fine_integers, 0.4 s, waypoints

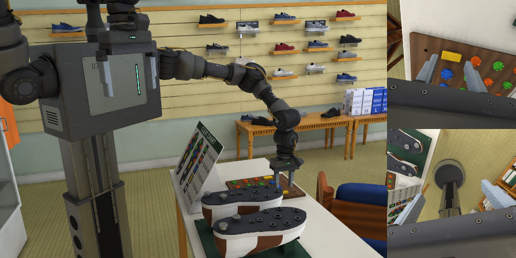R 366 -125 1355, 0 0 -100, 0 -100 0, 110. L 440 548 853, 0 0 -100, -62 -79 1, 51. Base. Camera 908 -529 1442, -64 72 -28, 76 65 -5
36600,-12451,135523,-31414,-1,11,11000,43983,54800,85291,29667,-10202,-42,5135,0,0,0

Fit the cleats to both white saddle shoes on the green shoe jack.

36577,-12472,135544,-31411,-2,5,11000,43943,54853,82677,29704,-10162,-14,5135,1,2,-2
